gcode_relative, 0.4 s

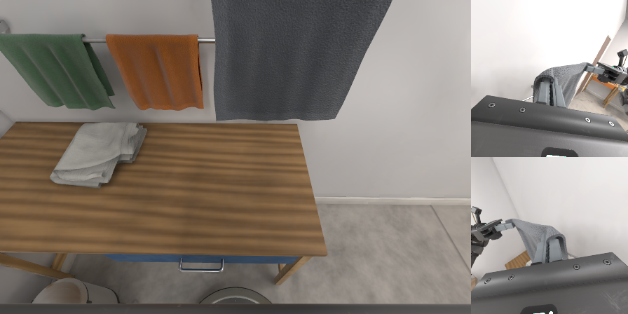R 503 -203 1600, 67 74 -3, 74 -67 -3, 3. L 504 29 1600, 67 -75 -2, -75 -67 2, 3. Base. Head 0 52. Camera 125 0 1519, 61 0 -79, 0 -100 0

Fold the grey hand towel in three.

T1 G91 G1 X0.0 Y0.0 Z0.0 A0.0 B0.0 C0.0 S2.5
T2 G91 G1 X0.0 Y0.0 Z0.0 A0.0 B0.0 C0.0 S1.4
